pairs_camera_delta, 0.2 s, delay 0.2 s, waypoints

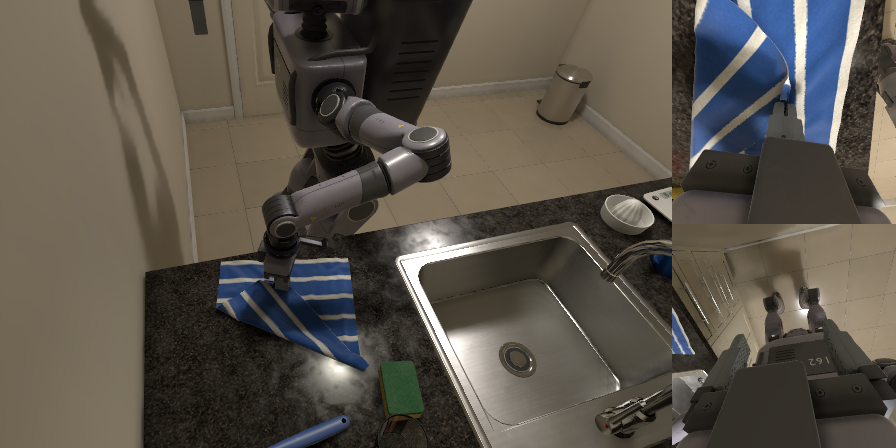R -317 -473 943, -7 67 74, -28 -72 63, 94. L -115 126 880, -9 67 74, 18 -72 67, 3. Camera 1677, 7 -67 -74

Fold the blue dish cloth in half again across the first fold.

R: position x=+0 y=+0 z=+0 | L: position x=+3 y=-14 z=-3 rotation rx=+0.0 ry=+0.4 rz=+0.3 grip=+33
